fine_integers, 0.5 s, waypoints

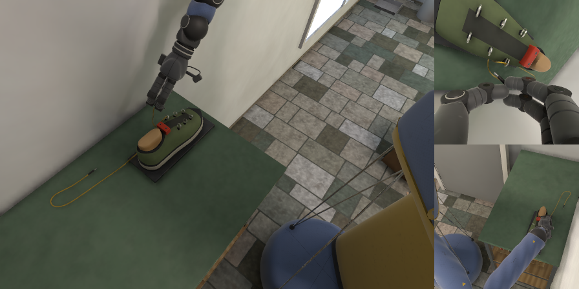R 762 -334 139, 43 47 -77, 9 83 56, 0, tips 0 -7 159, 15 6 161, -15 5 159. Base. Camera 585 218 792, -2 -54 -84, -100 -4 5
76234,-33357,13889,2951,26114,7699,0,0,-735,15857,1517,615,16065,-1517,503,15905,0,0,0

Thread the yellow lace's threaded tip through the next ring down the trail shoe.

74030,-32514,13210,3245,25285,8926,0,0,-478,15711,1517,276,15878,-1517,422,15869,-4,-4,-9
